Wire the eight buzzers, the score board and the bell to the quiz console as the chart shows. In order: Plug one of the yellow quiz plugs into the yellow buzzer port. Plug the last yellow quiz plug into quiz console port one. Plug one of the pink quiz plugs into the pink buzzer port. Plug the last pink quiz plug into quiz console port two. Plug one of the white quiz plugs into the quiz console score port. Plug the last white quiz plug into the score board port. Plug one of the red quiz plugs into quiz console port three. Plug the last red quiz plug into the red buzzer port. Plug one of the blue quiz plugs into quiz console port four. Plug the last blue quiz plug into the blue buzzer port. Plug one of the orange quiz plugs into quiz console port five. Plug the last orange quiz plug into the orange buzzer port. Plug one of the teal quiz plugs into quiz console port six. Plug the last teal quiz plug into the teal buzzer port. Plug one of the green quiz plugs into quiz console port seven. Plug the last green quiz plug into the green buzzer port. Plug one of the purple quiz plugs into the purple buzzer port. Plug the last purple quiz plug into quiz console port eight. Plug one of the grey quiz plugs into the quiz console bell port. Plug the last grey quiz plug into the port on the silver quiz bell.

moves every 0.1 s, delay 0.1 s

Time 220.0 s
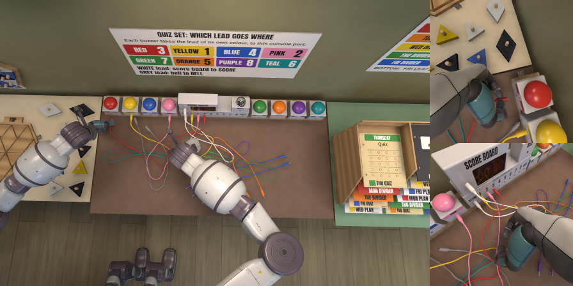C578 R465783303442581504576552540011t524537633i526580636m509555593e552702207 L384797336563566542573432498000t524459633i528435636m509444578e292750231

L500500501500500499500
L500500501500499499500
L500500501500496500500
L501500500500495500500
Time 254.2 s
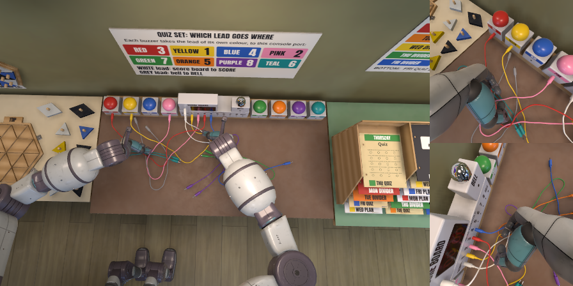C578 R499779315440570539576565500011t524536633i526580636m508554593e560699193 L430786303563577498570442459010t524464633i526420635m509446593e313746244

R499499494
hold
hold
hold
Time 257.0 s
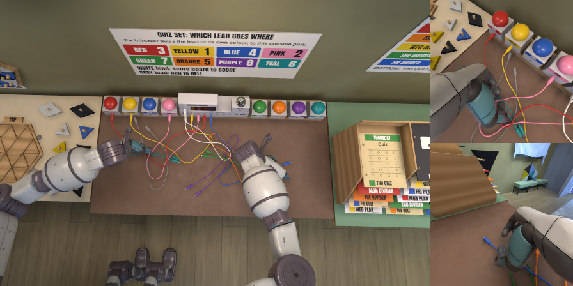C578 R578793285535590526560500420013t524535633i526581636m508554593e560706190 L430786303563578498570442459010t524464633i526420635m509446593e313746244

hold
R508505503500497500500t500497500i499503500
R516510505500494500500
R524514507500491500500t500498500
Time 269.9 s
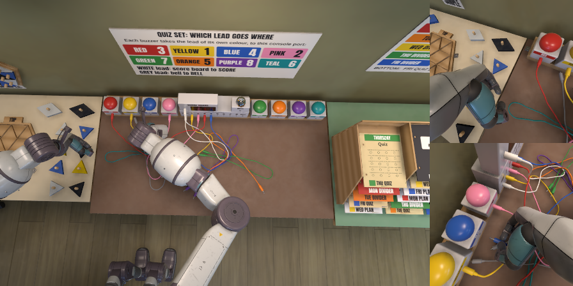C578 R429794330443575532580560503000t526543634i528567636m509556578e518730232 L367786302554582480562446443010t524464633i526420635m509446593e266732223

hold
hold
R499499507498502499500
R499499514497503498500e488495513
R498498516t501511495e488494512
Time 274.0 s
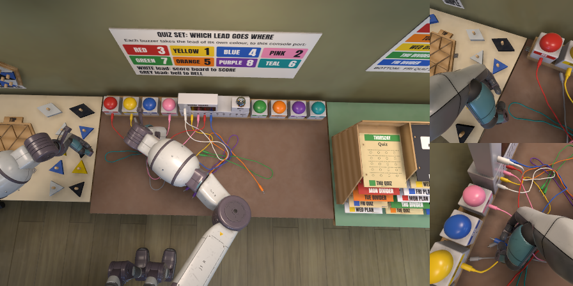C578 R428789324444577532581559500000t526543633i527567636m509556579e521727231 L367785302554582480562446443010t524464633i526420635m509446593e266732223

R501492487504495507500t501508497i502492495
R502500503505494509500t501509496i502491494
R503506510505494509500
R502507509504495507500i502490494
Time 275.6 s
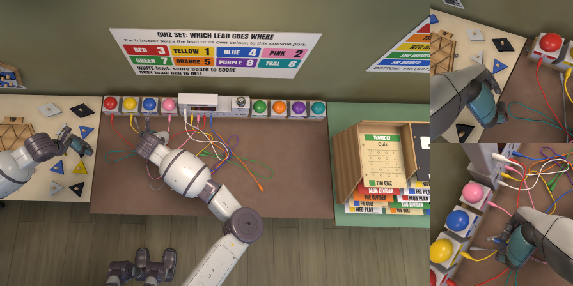C578 R428788322432565532572569513000t525543633i527567636m509556579e529730223 L367786302554582480562446443010t524464633i526420635m509446593e266732223

hold
hold
hold
hold
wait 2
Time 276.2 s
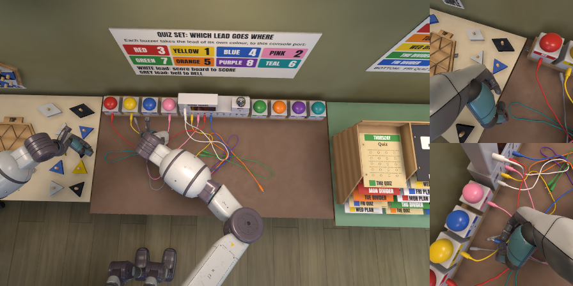C578 R428788322432565532572569513000t525543633i527567636m509556579e529730223 L367786302554582480562446443010t524464633i526420635m509446593e266732223

hold
hold
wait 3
R499499502499502499500
R499499503497504496500
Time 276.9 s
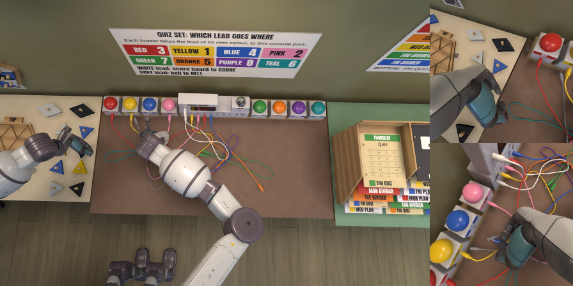C578 R428788322432566532572568513000t525542633i527567636m509556579e528730224 L367786302554582480562446443010t524464633i526420635m509446593e266732223

R498498505495507494500
R498500508494509492500t501505498e481494521
R498505512494508493500t501506498i501494497
R498512513495506494500t501507497i501493496
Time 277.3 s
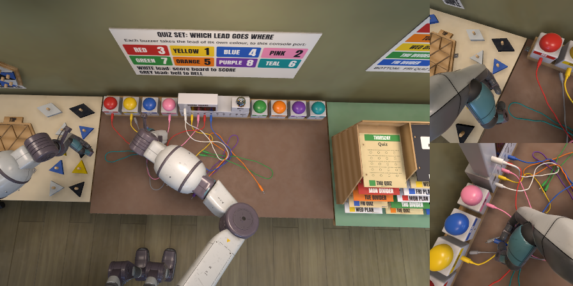C578 R428788324441573534578563501000t525542633i527567636m509556579e521728231 L367786302554582480562446443010t524464633i526420635m509446593e266732223

R499516512497504496500t501506498
R500514510t501505498i501495497
R500509506499501499500t501504498
hold
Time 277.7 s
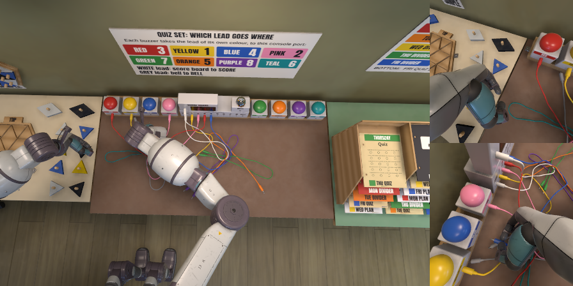C578 R428794329445577533580559495000t525542633i527567636m509556579e516730234 L367786302554582480562446443010t524464633i526420635m509446593e266732223

hold
hold
hold
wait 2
R501500506501500500500
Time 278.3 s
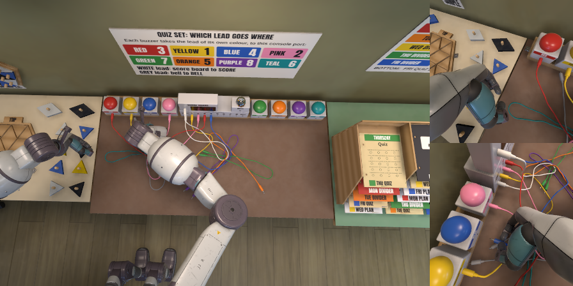C578 R428794329446577533581559495000t525542633i527567636m509556579e516730234 L367786302554582480562446443010t524464633i526420635m509446593e266732223

R502500512501499500500
R502500514501499499500
R501499513501499499500
R500500511e495496505
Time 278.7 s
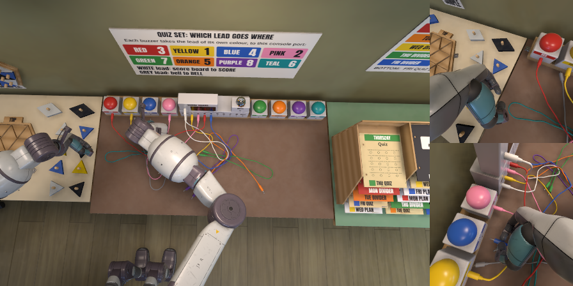C578 R429794334446577533581558496000t525542633i527567636m509556579e514730236 L367786302554582480562446443010t524464633i526420635m509446593e266732223

R501500510
R500500507
R500500506
R500499506
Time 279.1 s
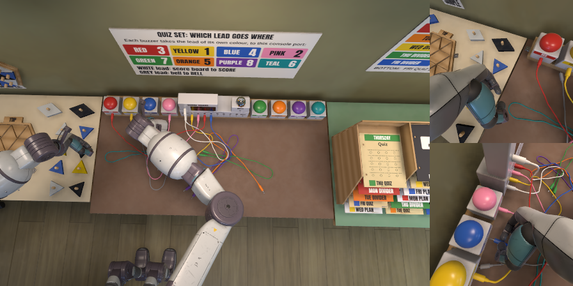C578 R429794338446577533581558497000t526542633i527567636m509556579e512729237 L367786302554582480562446443010t524464633i526420635m509446593e266732223

R500499506
R500500505
R500500504
Rt501505498
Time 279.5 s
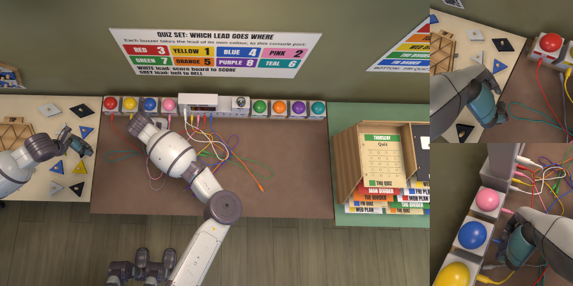C578 R429794339446577533581558497000t525542633i527567636m509556579e511729238 L367786302554582480562446443010t524464633i526420635m509446593e266732223

Rt501506498i501494496
Rt501507498i501493496
Rt501508497i502492495
Ri502491495
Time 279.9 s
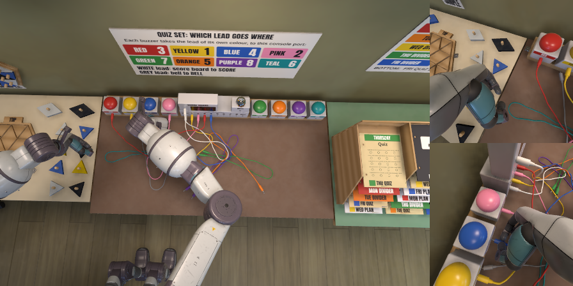C578 R429794339446577534581558497000t525542634i527568636m509556579e511729238 L367785302554582480562446443010t524464633i526420635m509446593e266732223

R500500502t502514493i503486491m500500501
R499499504t503520490i504481487
R499499506t503521489
R499499507i504480486
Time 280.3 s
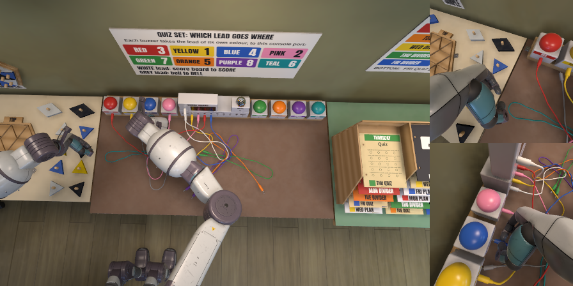C578 R429794340446577533581558497000t525543634i527568636m509556580e510729238 L367785302554582480562446443010t524464633i526420635m509446593e266732223

Rm500500499
R499498505
hold
R500497504
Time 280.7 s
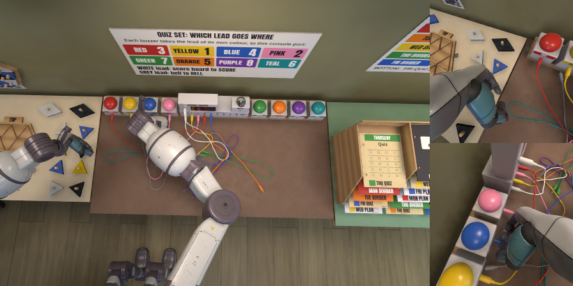C578 R429794340446577533581558496000t525544634i528568636m509556579e510729239 L367785302554582480562446443010t524464633i526420635m509446593e266732223

R501498504
R501498504
R502499504
hold
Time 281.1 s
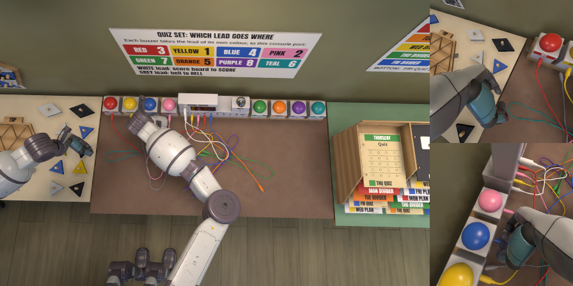C578 R429794341446577533581558497000t525543634i528568636m509556579e510729239 L367785302554582480562446443010t524464633i526420635m509446593e266732223

R501500505
R500501505
hold
R499500505
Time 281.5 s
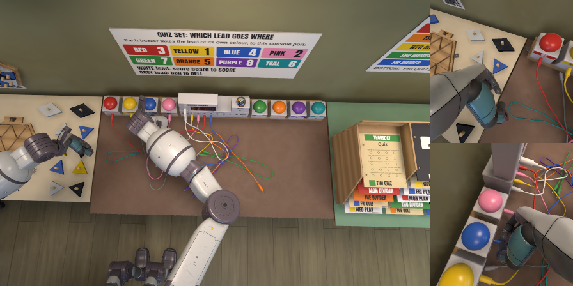C578 R429794341446577534581558497000t524543634i528568636m509556579e510729238 L367785302554582480562446443010t524464633i526420635m509446593e266732223

R498500505
R498499505
hold
R499497505
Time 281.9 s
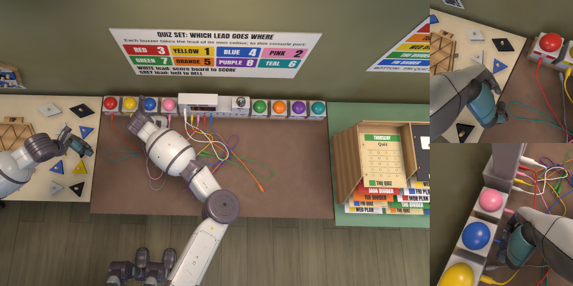C578 R429794341446577534581558496000t524544634i528568636m509556579e509729239 L367785302554582480562446443010t524464633i526420635m509446593e266732223

hold
R500498507
R500498508
R500498509
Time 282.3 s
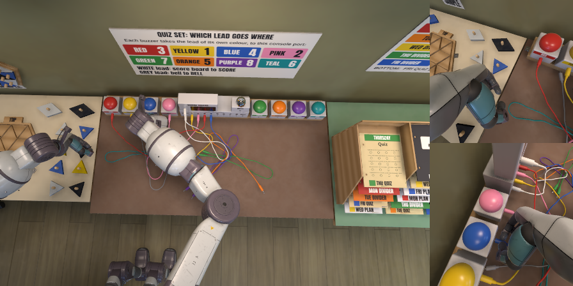C578 R429794342446577534581558496000t523544634i528568636m509556579e509729239 L367785302554582480562446443010t524464633i526420635m509446593e266732223

R499498509
R499498508
R499498508t504520489i504479486
hold
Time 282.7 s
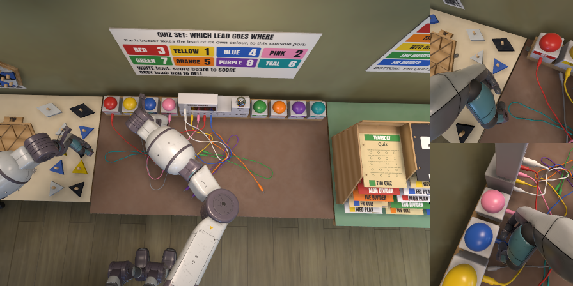C578 R429794343446577533581558496000t522544633i528568637m509556579e508729239 L367785302554582480562446443010t524464633i526420635m509446593e266732223

hold
hold
hold
R499498504
R500499501e502496501
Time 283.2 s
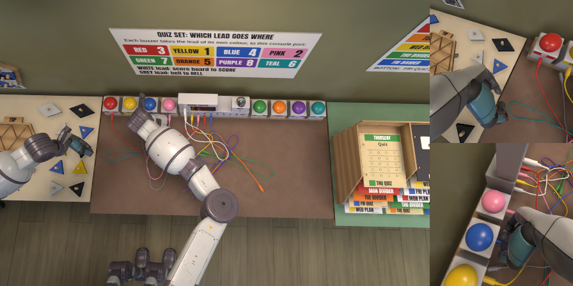C578 R429794343446577534581558496000t521544633i527568637m509556579e508729239 L367785302554582480562446443010t524464633i526420635m509446593e266732223

R500499499
R500499498
R500499497
hold
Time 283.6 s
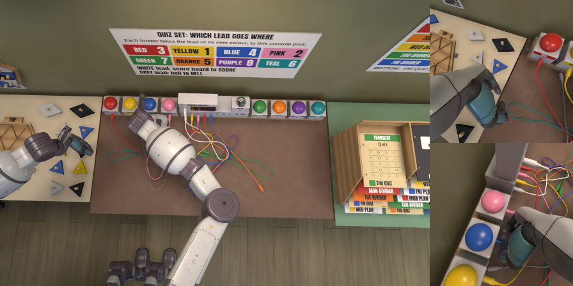C578 R429794342446577534581558497000t522544634i528568637m509556579e509728239 L367786302554582480562446443010t524464633i526420635m509446593e266732223

hold
R500500499t503516492i503484490
R500500500t501505498i501494497
R500500500t500499500i500501500
hold
Rt500499500i500501500
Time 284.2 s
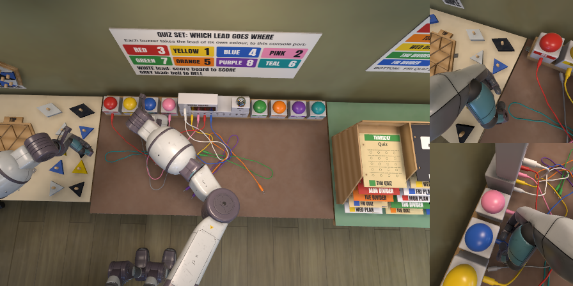C578 R429794342446577534581558497000t522543634i528569637m509556579e509728239 L367786302554582480562446443010t524464633i526420635m509446593e266732223

R500499500t500498500i500501500
R503495496t500496500i500503500
R506490492t501493500i499509499m500499504
R506484485t501492500i498511498m500498508
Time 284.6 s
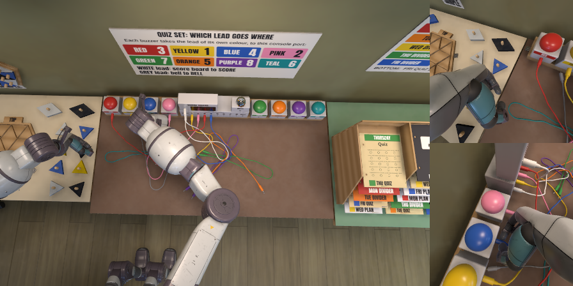C578 R430792341446577534581558497005t522539634i527573637m509556579e511727238 L367786302554582480562446443010t524464633i526420635m509446593e266732223

R502481479t502495500i499507499m500498509
R496479471500499499500t501499500m500500509e516492493
R492479466500497497500t501502500e514491495
R492482461499495493500m500501504e511490496
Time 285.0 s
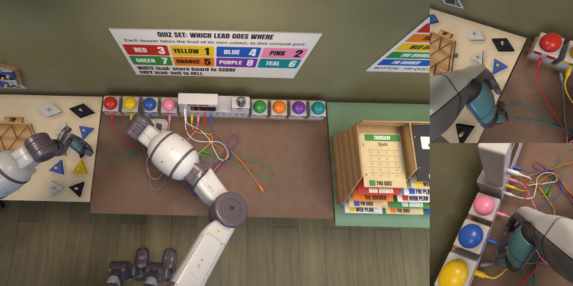C578 R429784330447578534582557498012t524535634i526580636m509554591e518725235 L367786302554582480562446443010t524464633i526420635m509446593e266732223

R494487460499493490500m500500502e508491498
R496491467499493490500
R498496476499495493500
R499498488499497496500
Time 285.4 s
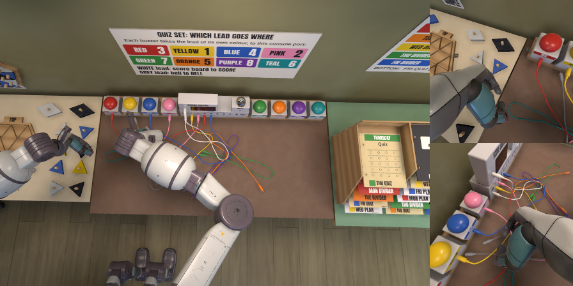C578 R428781317454583530588547505011t524536634i526580636m509554593e521722234 L367786302554582480562446443010t524464633i526420635m509446593e266732223

hold
hold
hold
R500499500
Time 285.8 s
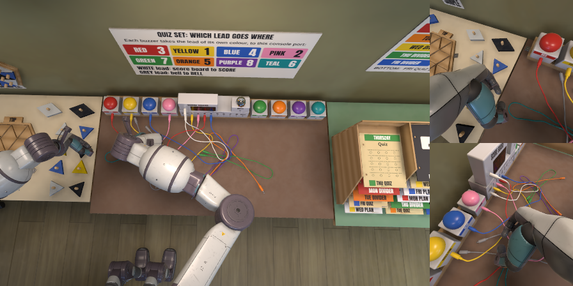C578 R428781315455585529589545506011t524536634i526580636m509554593e520722235 L367786302554582480562446443010t524464633i526420635m509446593e266732223

hold
hold
hold
hold
R504499497500497499500
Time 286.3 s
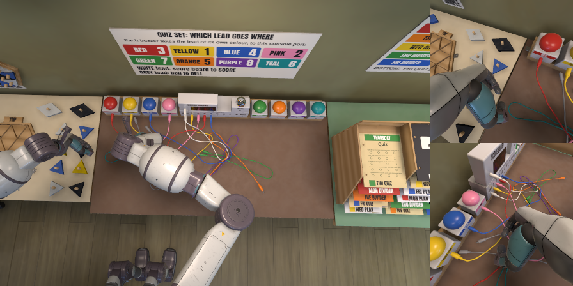C578 R428780315455585528589545506011t524536634i526580636m509554593e520722235 L367786302554582480562446443010t524464633i526420635m509446593e266732223

R509498494501492498500
R515497491501487498500
R519498489501483498500
R521497488502481497500e527487481
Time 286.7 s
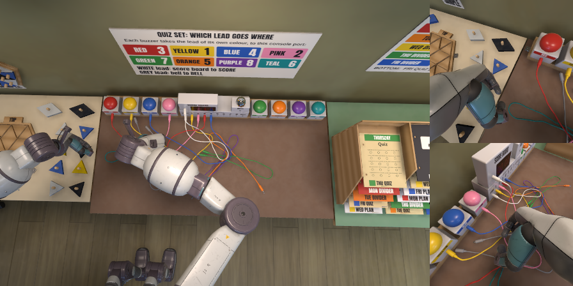C578 R434780311453586521588542524011t524536634i526580636m509554593e527720230 L367786302554582480562446443010t524464633i526420635m509446593e266732223

R521498488502481497500e527486480
R521497488502481497500e527486478
R521498487502481498500
R521497487502481498500
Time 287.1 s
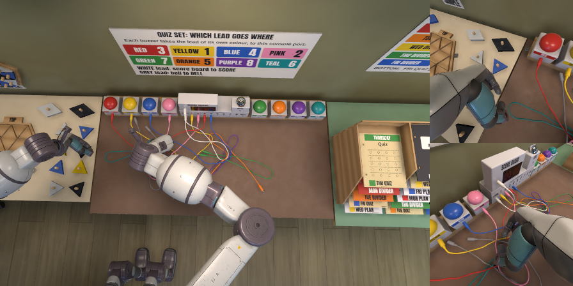C578 R441779306453587513581537545011t524536634i526580636m509554593e538714222 L367785302554582480562446443010t524464633i526420635m509446593e266732223

R521497487502481498500
R521497488503481498500
R521498487503481498500
R521499487503481499500e523487471
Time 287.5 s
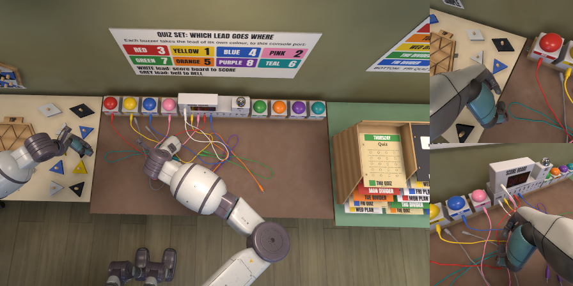C578 R451778300455589502565531569011t524536634i526580636m509554593e547710211 L367786302554582480562446443010t524464633i526420635m509446593e266732223

R521499487503481499500e522486471
R521499488504481500500e520487470
R520500488504480500500
R521500488504480500500
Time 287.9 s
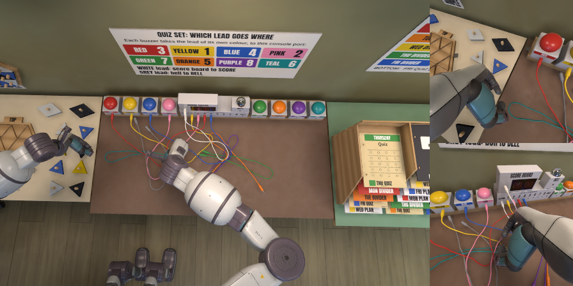C578 R459777295457590495544526586011t524536634i526580636m509554593e556705200 L367785302554582480562446443010t524464633i526420635m509446593e266732223

R521502487503481500500
R520502488503481501500
R520502488503481501500
R520503488504481501500
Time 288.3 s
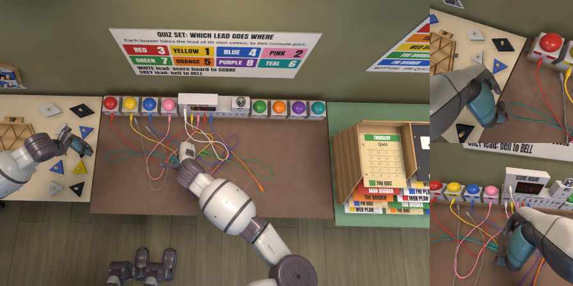C578 R467778290459590488519522596011t524536634i526580636m509554593e561702189 L367786302554582480562446443010t524464633i526420635m509446593e266732223

R520504487504481501500
R519504487503481502500
R520504488503481502500
R519505488503481502500
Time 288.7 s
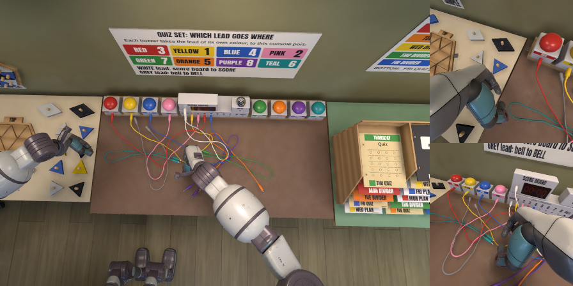C578 R475780284462591482492516598011t524536634i526580636m509554593e565699180 L367786302554582480562446443010t524464633i526420635m509446593e266732223

R520506488503481502500
R519507488503480503500
R519507488503480503500e503496491
R518507488503481503500
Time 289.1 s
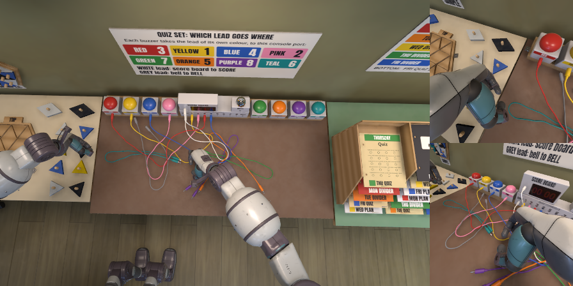C578 R483783279466591476465511593011t524536634i526580636m509554593e567697175 L367786302554582480562446443010t524464633i526420635m509446593e266732223

R519507489503481503500
R519508488502480503500
R519507488502480503500
R518507488502480503500
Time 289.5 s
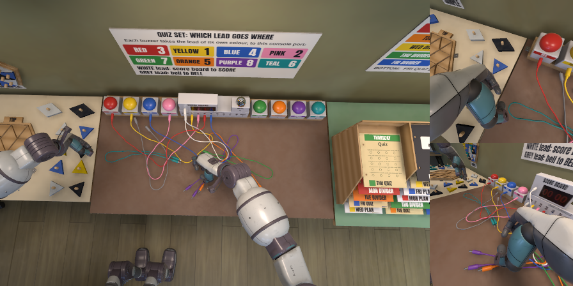C578 R490785275469591472444507583011t524536634i526580636m509554593e567698173 L367786302554582480562446443010t524464633i526420635m509446593e266732223

R518508488502481504500
R519510487501481504500
R520512487501482504500
R518514489501486503500
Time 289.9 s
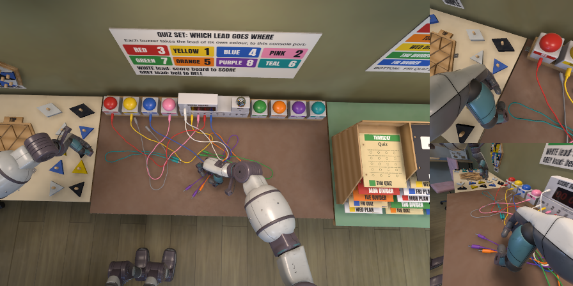C578 R498789270472590467425501566011t524536634i526580636m509554593e566701174 L367786302554582480562446443010t524464633i526420635m509446593e266732223

R514515491500490501500
R508511494
R503504498499498500500
hold
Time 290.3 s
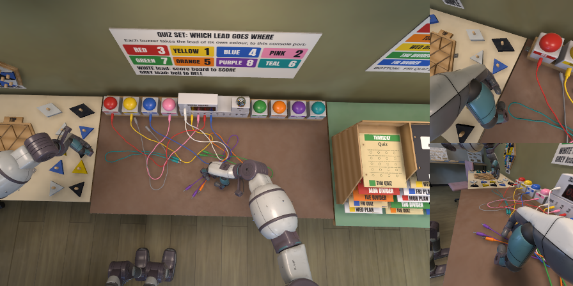C578 R502793267474590465419500559011t524536634i526580636m509554593e566703175 L367786302554582480562446443010t524464633i526420635m509446593e266732223

hold
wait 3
R500501500
hold
hold
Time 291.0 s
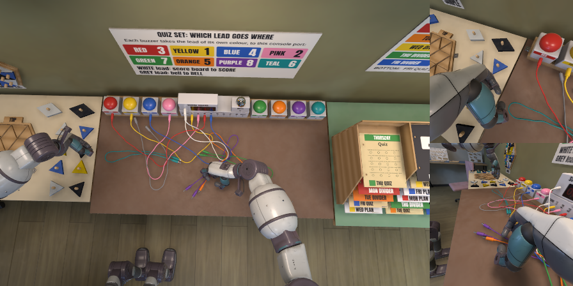C578 R502793267474590464419500559011t524536634i526580636m509554593e566703175 L367786302554582480562446443010t524464633i526420635m509446593e266732223

hold
R492506495500498500500e500498502
R484512490500497500500
R477517487500496500500
R477518486500495500500
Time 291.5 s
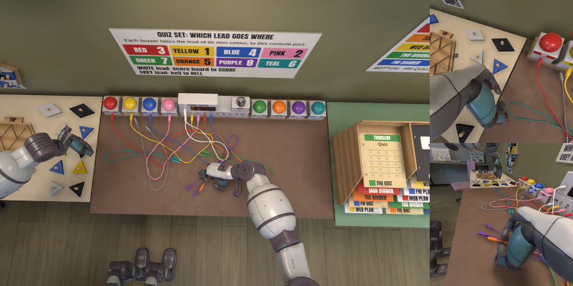C578 R497797264476590463417500556011t524536634i526580636m509554593e565704176 L367786302554582480562446443010t524464633i526420635m509446593e266732223

R483519490
R492518495500498500500
R501515497
R505511496
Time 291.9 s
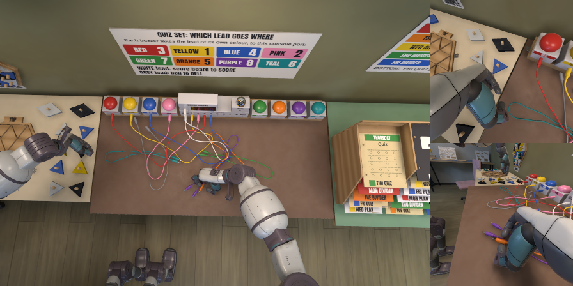C578 R492804261477590462415500553011t524536634i526580636m509554593e564707178 L367786302554582480562446443010t524464633i526420635m509446593e266732223

R507507495
R507506495
R502507499i499499500
R497507502
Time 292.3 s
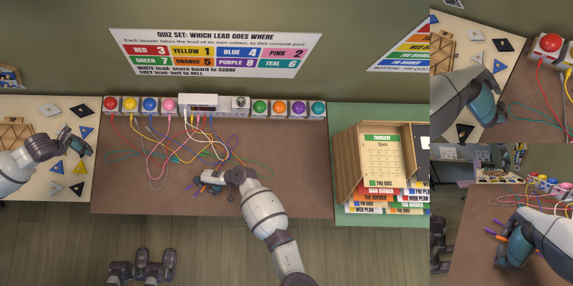C578 R494806260477590463415500553011t524536634i526581635m509554593e564707177 L367785302554582480562446443010t524464633i526420635m509446593e266732223

R496507503
hold
hold
Ri499503503
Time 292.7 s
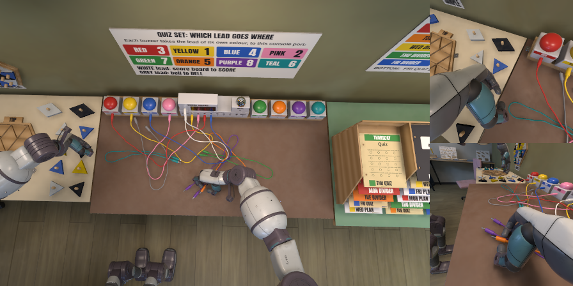C578 R493806260477590463415500553009t525536633i527577633m509554593e564708177 L367786302554582480562446443010t524464633i526420635m509446593e266732223

Rt499501500i499504503
Rt498501500
R501505501t499503500i500499502
R501504501t499505501i500498502
R501503500i500497502
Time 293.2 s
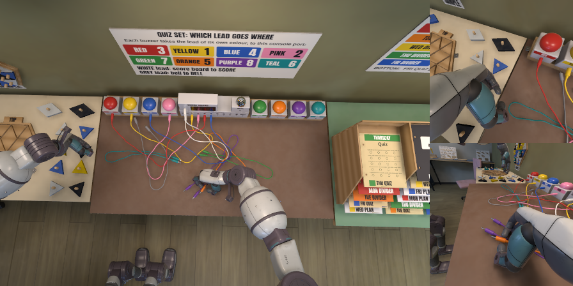C578 R493806261477590463415500553007t525538633i527576634m509554593e564708178 L367785302554582480562446443010t524464633i526420635m509446593e266732223

Rt499504500i499503501
Rt499503500
Rt500503500i499503501
Rt500503501
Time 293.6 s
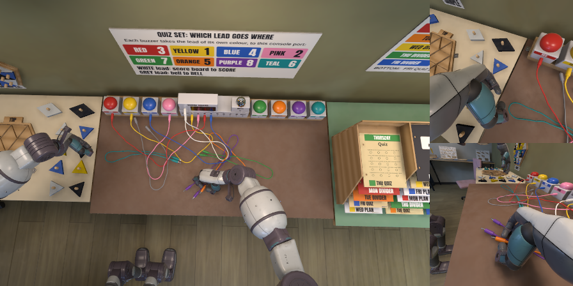C578 R493806260477590463415500553002t524543633i527577634m509554593e564708177 L367785302554582480562446443010t524464633i526420635m509446593e266732223

Rt500503500
R500504501t500503500i500502502
Rt499503500
Ri499502502
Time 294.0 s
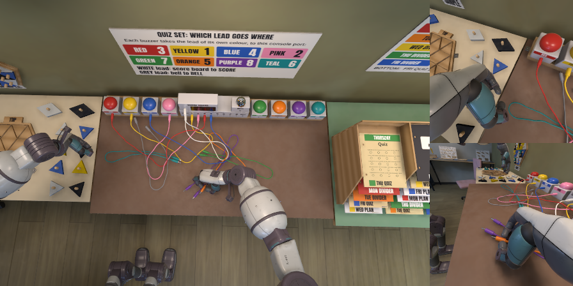C578 R493806261477590463415500553000t525546633i527576634m509554593e564708177 L367785302554582480562446443010t524464633i526420635m509446593e266732223

Rt499503500
hold
Rt500499500
Rt500501498i500498500m500500499
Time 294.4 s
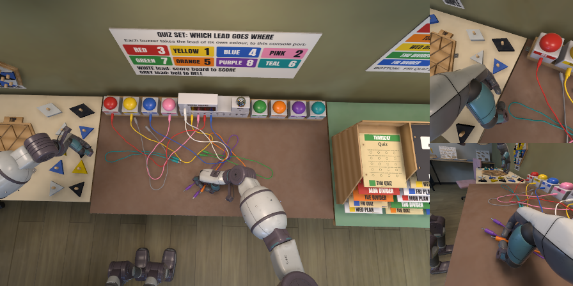C578 R493806260477590463415500553000t524548633i527576634m509554593e564708177 L367785302554582480562446443010t524464633i526420635m509446593e266732223

Rm500500497
Rt500502499
Rm500500497
hold
